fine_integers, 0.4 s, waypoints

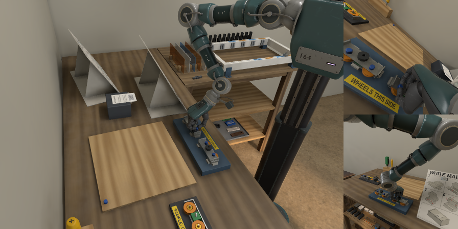R 236 -313 43, 0 0 -100, 87 -49 0, 1, tips 18 35 106, 18 57 108, 7 43 67, -10 40 59, -21 39 54. Base. Camera 968 119 754, -63 -49 -60, -64 77 4
23643,-31346,4266,-27106,-15855,-96,61,1765,3463,10593,1845,5708,10829,672,4341,6708,-979,3980,5934,-2119,3914,5396,0,0,0

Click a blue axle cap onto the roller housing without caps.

23202,-31591,2603,-27084,-15814,43,0,2155,5956,8877,2388,3252,8897,672,4444,6356,-977,4114,5670,-2097,4046,5210,-5,0,1
